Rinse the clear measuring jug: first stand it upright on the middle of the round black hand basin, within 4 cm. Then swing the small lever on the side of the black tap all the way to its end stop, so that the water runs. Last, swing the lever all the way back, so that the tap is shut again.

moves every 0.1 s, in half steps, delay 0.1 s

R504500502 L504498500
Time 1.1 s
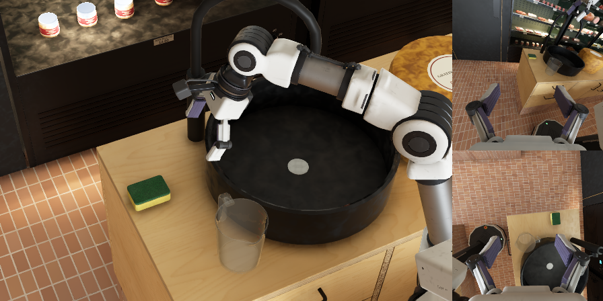C547 R494755494462592496463489592096e587720469 L459781368490532594596478517096e534741287

R500508502500502502500
R493520505498506504494
R487542509497514508500
R481564512497520512493
R479582512497524514500
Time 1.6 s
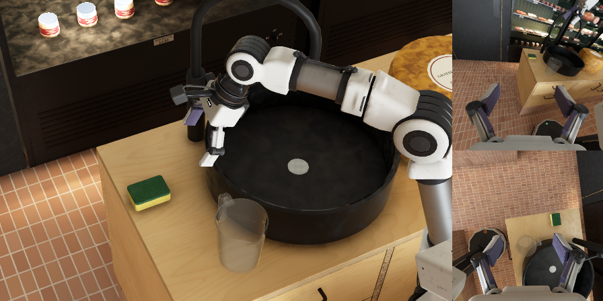C547 R491762495458591497470489595087e587720470 L459781368490532594596478517096e534741287

R483592512494528515494
R491598511494530517500
R501598510494530519494
R511598507494530519500 L504498502
R522596504494530519494
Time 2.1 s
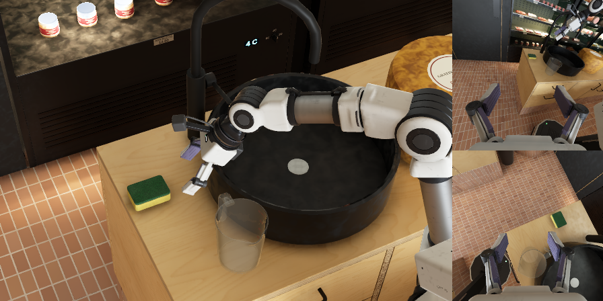C547 R487787498446584505496492600073e589720470 L459781368490532594596478517096e534741287

R534592502498528520500
R544590499500524520494
R557582496504516519500
R565576493508512517494
R572564490508512515500
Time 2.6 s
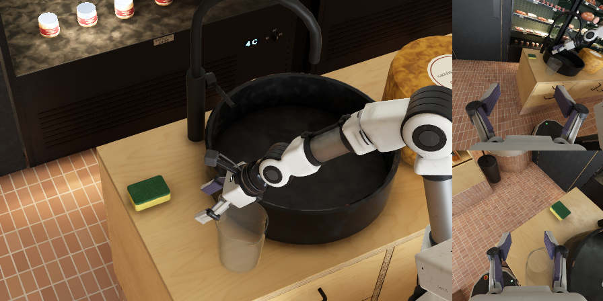C547 R497810497434573517518493598059e591720472 L459782368490532594596478517096e534741287

R572554488504514515500
R561538490502512514500
R545522493501510510500
R528512497500506504500
hold
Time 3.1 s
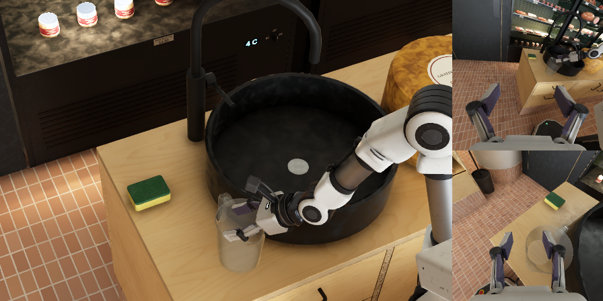C547 R512821494428564526528493596056e592719472 L459781368490532594596478517096e533741287

R504500500498502500500
hold
R502498500500500500500
R502500502500500500497
R502508502500500500500
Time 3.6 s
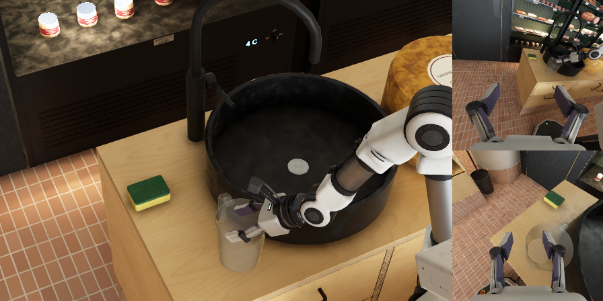C547 R513821494428564527529493595056e592719472 L459782368490532594596478517096e533741287

R500520504500500500497
R498534504
R495546506
R495550506
R495544506500500500495
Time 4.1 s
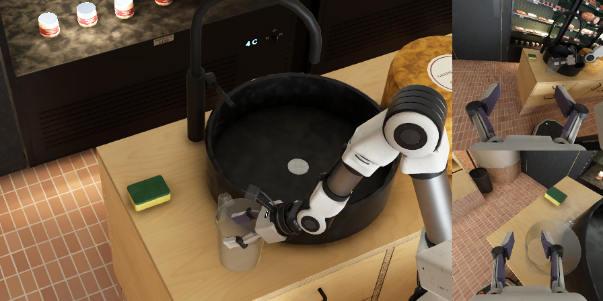C547 R511830495428564527529493595051e585722475 L459782368490532594596478517096e533741287

R496536504
R498528502
R500518502
hold
hold
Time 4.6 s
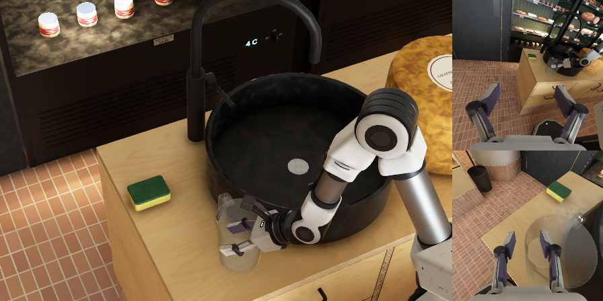C547 R510837495428564527529493595046e574728479 L459782368490532594596478517096e534741287

R502500500500500500460
R502500500500500500460
R502500500500500500460
R502498502500500502466
hold
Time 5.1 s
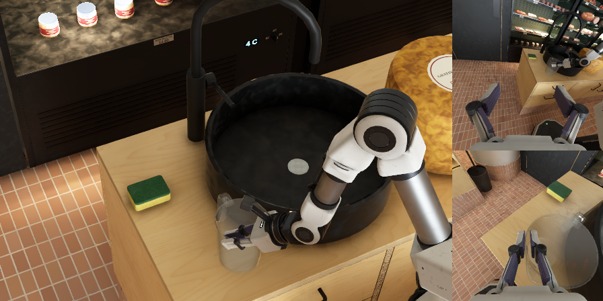C547 R510837495428564527529493595005e574728479 L459782368490532594596478517096e534741287

hold
R504498500
hold
hold
hold
hold
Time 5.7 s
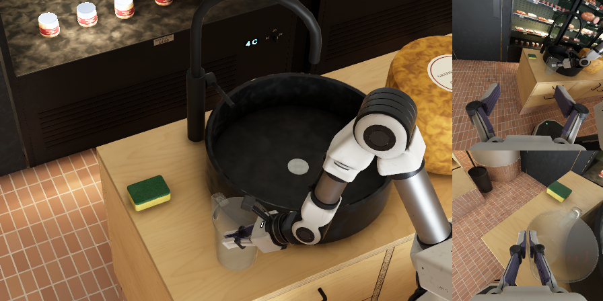C547 R510838495428564526529494595005e574728479 L459782368490532594596478517096e534741287

hold
R504496502
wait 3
R504496500 L504496500
R504490500e498492498 L504490500e496492504
R504478500e496480500 L504478500e495478506
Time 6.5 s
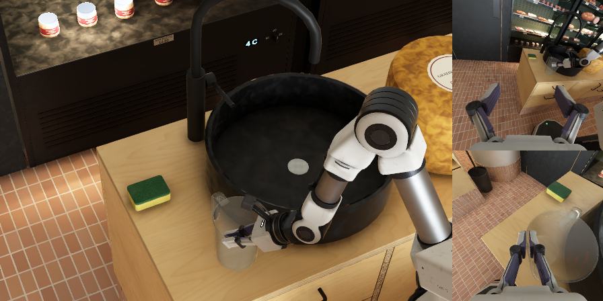C547 R510837496428564527529494595005e575728480 L459781368490532594596478517096e534741287

R504466502e494468499 L504464500e495464506
R504454502e500458498 L504454500e495456506
R502444500e509450495 L504444500e499452508
R502444500e507452493 L504444500e499452508
R504452500e500456496 L504452500e495456508
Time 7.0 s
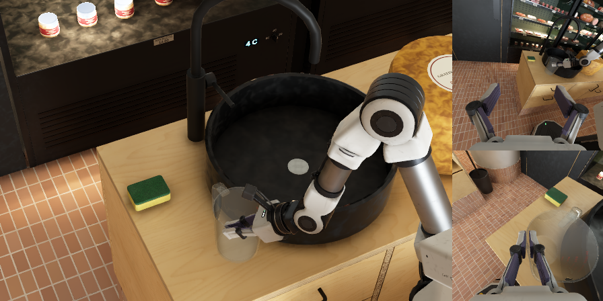C547 R510827496428564526529494595005e576719479 L459772368490532594596478517096e534732287

R504456502502500500500e496458500 L502456502e495456506
R502458502e496460500 L502458502e493456505
R502460500e494460499 L502460502e496458504
R502460500e494462499 L504460500e496460504
R504458500e496460500 L504458500e496460504
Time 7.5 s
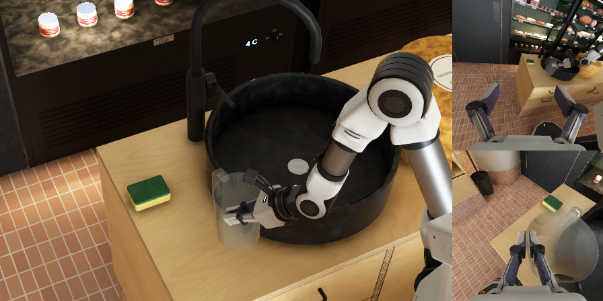C547 R510816496428564527529493595005e576707479 L458760368490532594596478517096e534720288

R504456500e498460500 L504456500e496458504
R504458500e496460500 L504458500e496458504
R502456500e496458500 L504456500e496458504
R502460500e494462501 L504460500e496458504
R502466500e488466503 L504466500e494460503
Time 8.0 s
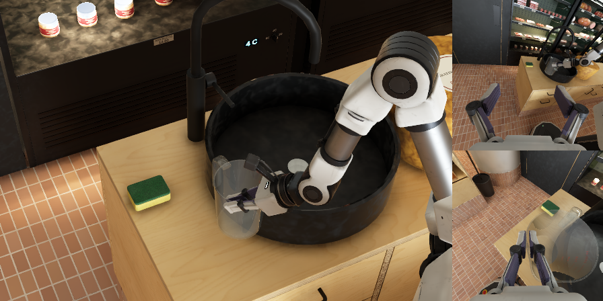C547 R510805496428564527529493595005e576696479 L459749368490532594596478517096e534710288

R504478502e485476504 L504478500e492470501
hold
hold
R502498500
hold
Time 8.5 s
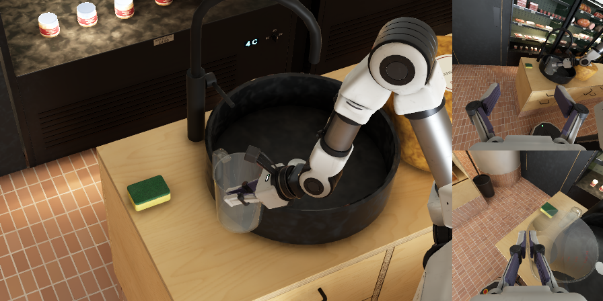C547 R510801496428564527529493595005e575691480 L458745368490532594596478517096e534704287

hold
R509496513500506500500
R513498530500512500500
R517498552500522500500
R521498569500532500500
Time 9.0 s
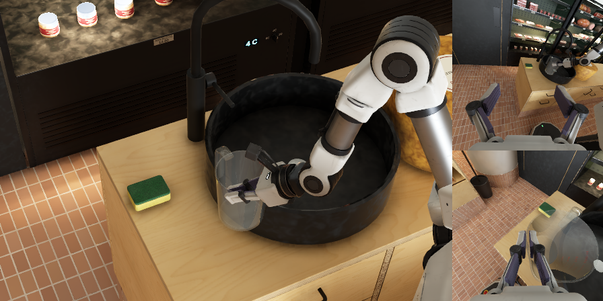C547 R511800498429564529533493594005e576691482 L458745367490532594596478517096e534704287

R526498579502538500500
R527498581502540500500
R527498583502540500500 L504498500
R527498581502540498500
R529498584502542498500
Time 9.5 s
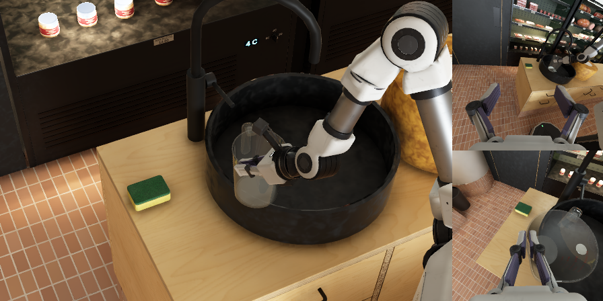C547 R517800518441564550560494580005e583695498 L459745368490532594596478517096e534704287

R531502588502542500500
R535508590502540500500
R536516594502540500500
R540528599502536500500
R542538597502532498500
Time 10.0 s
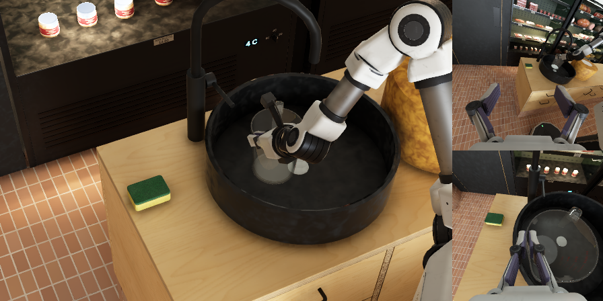C547 R524803541462564567584494554005e590704514 L459745368490532594596478517096e534704287

R544548593500526498500
R545554589500522500500
R543556585502520500500
R542558581502518500500
R537558568502514498500
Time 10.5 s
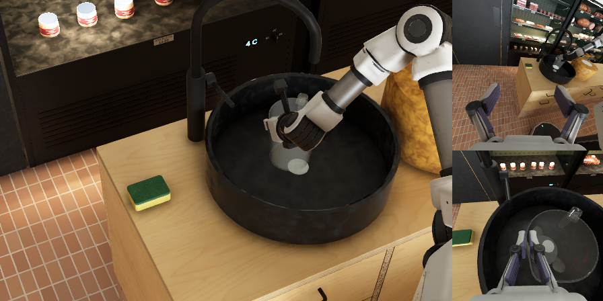C547 R535816565478564573594494534005e601724534 L459745368490532594596478517096e534704287

R529554551502512498500
R517550528
R507546509
R502534496500500500500
R502524496500500500534
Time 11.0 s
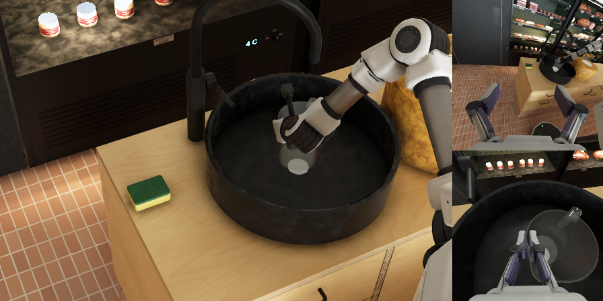C547 R541831577484564575596493526005e600736540 L459745369490532594596478517096e534704287

hold
R504502498
R502498498
hold
hold
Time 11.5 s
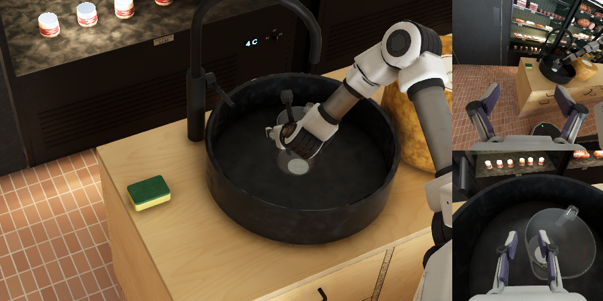C547 R541834577484564575596493526040e597737540 L459745368490532594596478517096e534704287

hold
hold
R502498496
hold
hold
hold
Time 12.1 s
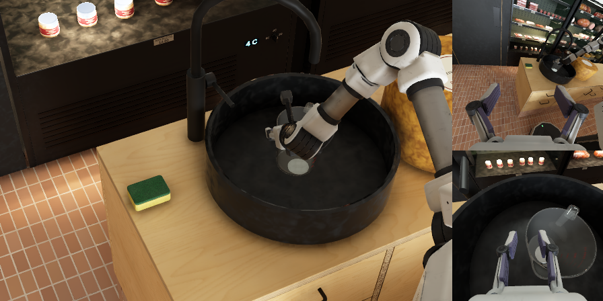C547 R541834576484564575596493526040e597737540 L459745368490532594596478517096e534704287

R503484490
R506470483500500500506
R509450471
R506436466502498502504
R480432480506492505500
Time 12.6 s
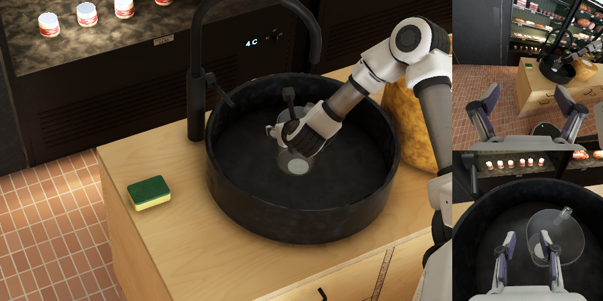C547 R541829573484564575596493526046e601734539 L459745368490532594596478517096e534704287

R451440503509486509500
R427456526515480512500
R415474541517478514500
R416486547515478512500
R424492548513480511497
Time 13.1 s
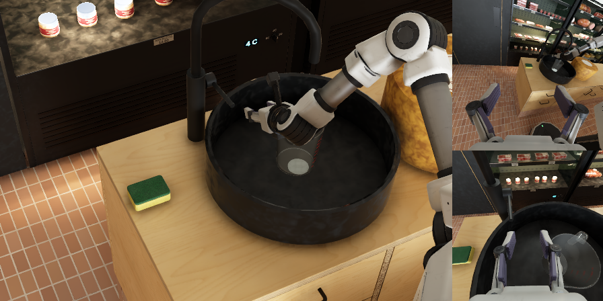C547 R525816577468554578592498539047e597728535 L458745368490532594596478517096e534704287

R441504546511484511500
R455514545509488509497
R467522545
R473524541502496502500
R482520532
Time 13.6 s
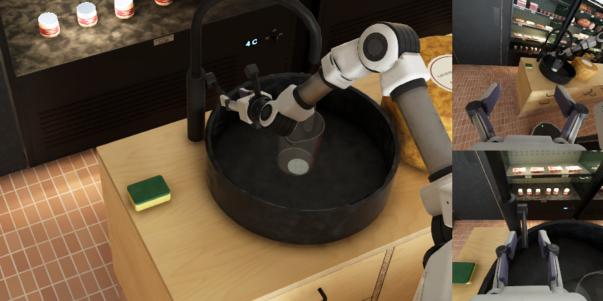C547 R511819590457546578588500548041e584732534 L459745368490532594596478517096e534704287

R490514521
R497506510
hold
hold
hold
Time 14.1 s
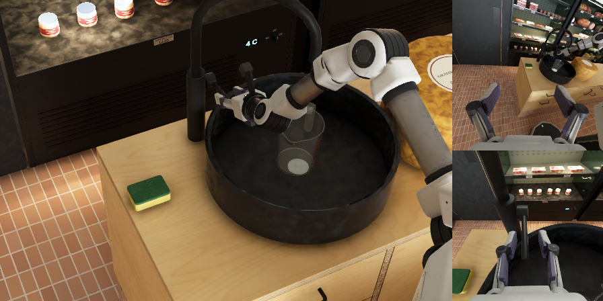C547 R509822594456546578587500549041e580736534 L459745368490532594596478517096e534704287

R498498498500500500488
R496500498500500500460
R498498498500500500463
hold
R506498501
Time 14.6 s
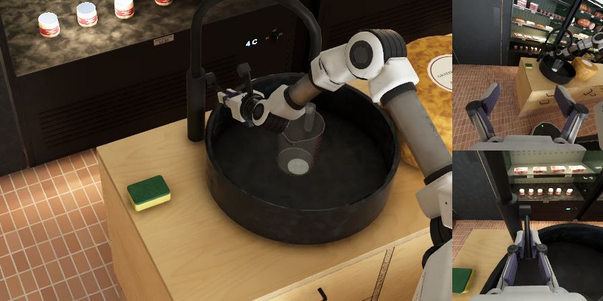C547 R508822593456546577587500550011e579736533 L458745368490532594596478517096e534704287

R506496501
R504486502496500498500
R504474502492500495500
R503460506488502495500
R501456512487504495500
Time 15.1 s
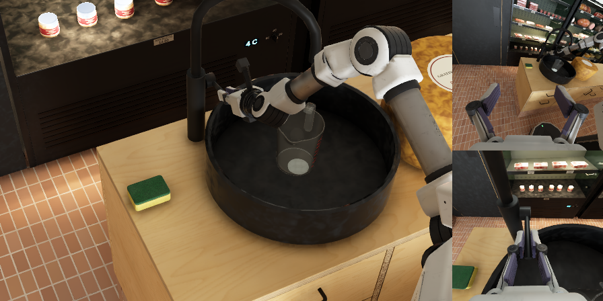C547 R507819593457551575587500550012e581734533 L458745369490532594596478517096e534704287

R498452516487502495500
R498456518487502493500
R498464520489502493500
R498470518492502495500
R500478514494502495500
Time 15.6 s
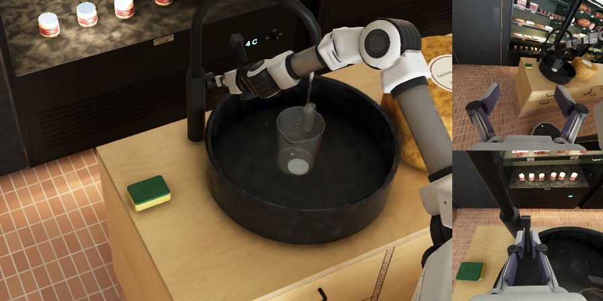C547 R506810597460563567587502550012e585728532 L458745368490532594596478517096e534704287

R500480514494502497500
R500482514496504498500
R500482514496502496500
R500484514496502496500
R500484514498502498500
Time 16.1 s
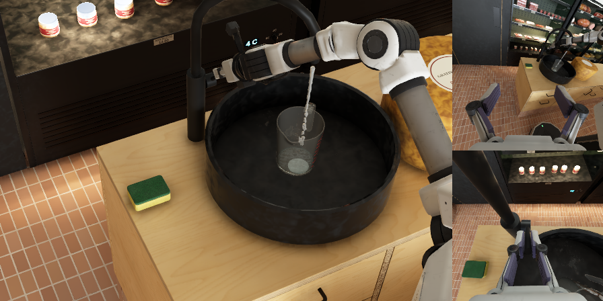C547 R504807600462569562587503550012e583728531 L458745368490532594596478517096e534704287

hold
hold
R503488508504502498500
hold
hold
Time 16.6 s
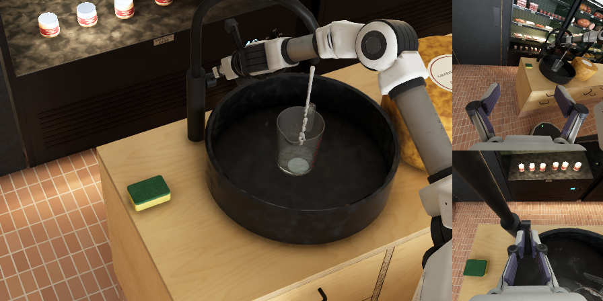C547 R504806600463570561587503550011e582728531 L458745368490532594596478517096e534704287

hold
R508498501510504503500
R513506491513504505500
R518520482517502506500
R521532476518502504500
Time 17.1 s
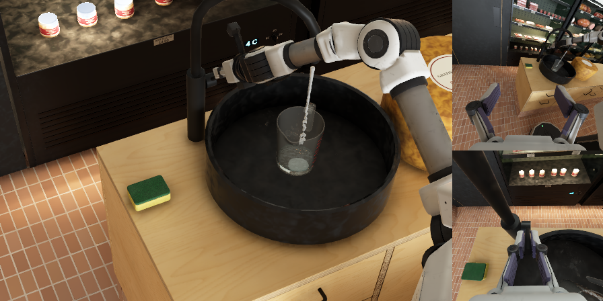C547 R505807599460564565587503550012e584728531 L458745368490532594596478517096e534704287

R521540476517502506500
R518540482517502506500
R514538485513502505500
R511532491510502503500
R509526495508502503500
